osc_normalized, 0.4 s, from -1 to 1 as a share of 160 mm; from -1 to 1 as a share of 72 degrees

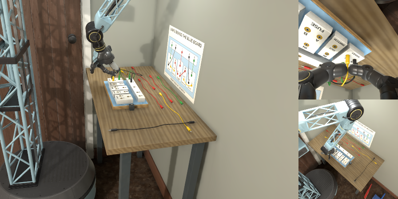R 401 5 96, 32 31 -89, -70 71 0, 0, tips 0 -14 157, 30 114 165, 0 10 160, -30 115 165. Camera 265 -1342 616, 24 86 -44, 97 -23 8

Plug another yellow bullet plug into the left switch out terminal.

[-0.218, -0.193, 0.450, -0.083, 0.077, -0.097, 0.83, 0.000, -0.027, 0.006, 0.000, 0.047, -0.036, 0.000, 0.029, 0.006, 0.000, 0.042, -0.032]
